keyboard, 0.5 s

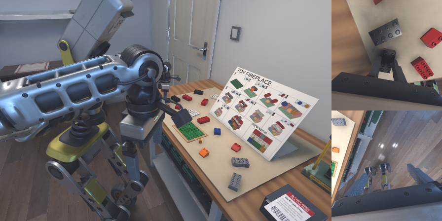R -41 304 301, 0 100 0, -35 0 -94, 110. L 0 555 1055, 0 100 0, -2 0 -100, 31. Base. Camera 588, 0 52 85, 100 -1 0

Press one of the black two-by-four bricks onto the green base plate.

L> d20 r37 s40 e8 x13
